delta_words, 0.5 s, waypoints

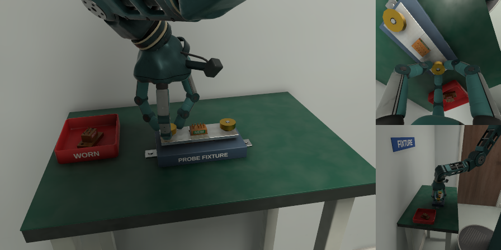R -47 268 486, 0 100 0, -86 0 -51, 28, tips 0 -23 152, 19 11 152, -19 11 152. Base. Camera 326, -2 48 88, 100 4 0

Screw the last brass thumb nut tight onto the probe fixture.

R right 2 near 1 ccw 63 open 8t500497500i502501500m497502500 B500500500
